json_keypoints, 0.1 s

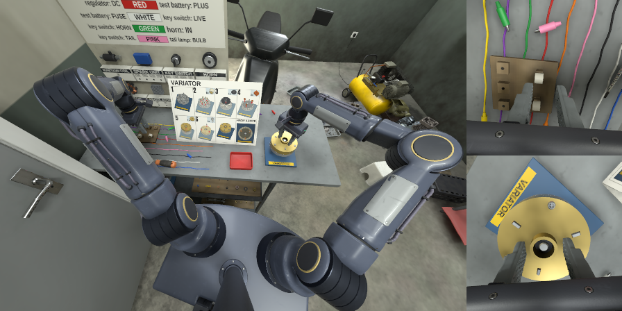R 520 -81 110, 0 0 -100, 54 84 -1, 46. L 403 584 93, 0 0 -100, -95 -31 0, 28. Base. Head 17 59. Camera 39 21 676, 50 15 -85, 29 -96 0
{"right": {"points": [520.8, -80.6, 230.1, 502.5, -109.0, 110.3, 538.2, -53.1, 109.9]}, "left": {"points": [402.2, 584.1, 212.5, 379.6, 576.1, 92.5, 425.6, 591.1, 92.6]}, "base": [0.0, 0.0, 0.000], "head": [0.293, 1.022]}

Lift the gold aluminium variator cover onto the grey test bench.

{"right": {"points": [520.4, -81.6, 229.6, 504.2, -107.0, 109.7, 535.9, -56.9, 109.4]}, "left": {"points": [402.3, 584.2, 212.5, 379.7, 576.2, 92.5, 425.7, 591.2, 92.6]}}
